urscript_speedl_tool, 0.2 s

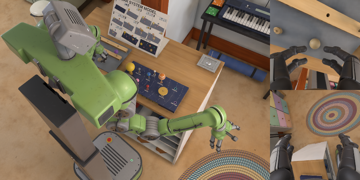R 398 1184 440, 42 91 -3, -68 29 -67, 126, tips 18 -74 147, 18 74 147, -18 74 147, -18 -74 147. L -293 1373 1080, -1 100 -5, 98 0 -21, 40, tips 19 28 131, 18 -28 130, -18 -28 130, -18 28 130. Base. Camera 2260, -3 85 52, 100 3 0

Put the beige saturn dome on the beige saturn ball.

speedl(in_tool([0.000, 0.000, 0.000, 0.00, 0.00, 0.00]), a=5) # right
rq_move(0) # right
set_thumb([0.000, 0.000, 0.000]) # right
set_index([0.000, 0.000, 0.000]) # right
set_middle([0.000, 0.000, 0.000]) # right
set_ring([0.000, 0.000, 0.000]) # right
speedl(in_tool([-0.003, -0.002, 0.045, 0.00, 0.00, 0.00]), a=5) # left
rq_move(175) # left
set_thumb([0.000, 0.000, 0.000]) # left
set_index([0.000, 0.000, 0.000]) # left
set_middle([0.000, 0.000, 0.000]) # left
set_ring([0.000, 0.000, 0.000]) # left
set_base([0.000, 0.000, 0.00])
